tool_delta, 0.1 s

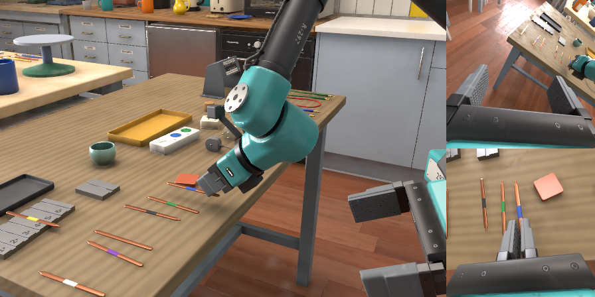R -23 369 713, -66 67 33, 45 0 89, 6. L 156 270 386, -91 36 20, 11 -25 96, 94. Camera 1214, 0 39 92, 100 -1 0

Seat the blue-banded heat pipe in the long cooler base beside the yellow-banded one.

R536470515502500500494 L500500500
